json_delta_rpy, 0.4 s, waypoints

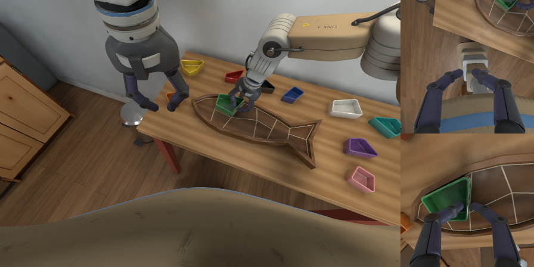R 473 -151 919, 9 10 -99, -67 -73 -13, 13, tips 0 -15 146, 0 15 146. L 274 74 1194, 0 0 -100, 0 -100 0, 16, tips 0 17 146, 0 -16 147. Base. Head 0 63. Camera 81 -1 1453, 45 0 -89, 0 -100 0

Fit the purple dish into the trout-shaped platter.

{"right": {"position": {"x": -6.9, "y": -14.9, "z": 33.9}, "rotation": {"roll": 0.0, "pitch": 0.4, "yaw": -2.0}, "grip": 0.12, "thumb": {"thumb_x": 0.0, "thumb_y": -0.9, "thumb_z": 0.1}, "index": {"index_x": 0.0, "index_y": 1.0, "index_z": 0.0}}, "left": {"position": {"x": -0.1, "y": 0.2, "z": 0.1}, "rotation": {"roll": 0.0, "pitch": 0.1, "yaw": 0.0}, "index": {"index_x": 0.0, "index_y": -0.3, "index_z": 0.1}}}
